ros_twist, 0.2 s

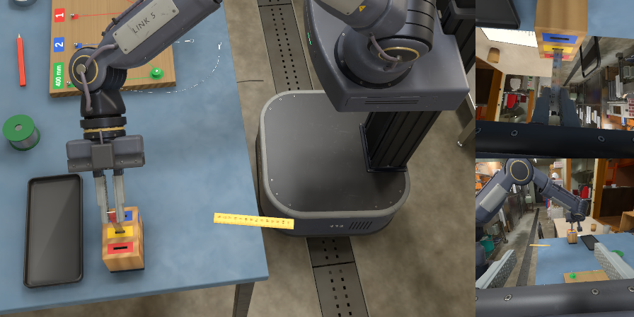R 448 -112 301, -1 100 -7, 100 2 5, 110. L 555 521 154, -6 84 -54, -100 -7 0, 12. Camera 397 839 942, -5 -46 -88, -100 4 3

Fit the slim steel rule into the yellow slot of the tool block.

right_twist: {linear: {x: 0.000, y: 0.000, z: 0.000}, angular: {x: 0.00, y: 0.00, z: 0.00}}
right_gripper: {position: 0.110}
left_twist: {linear: {x: 0.000, y: 0.000, z: -0.026}, angular: {x: 0.00, y: 0.00, z: 0.00}}
left_gripper: {position: 0.000}
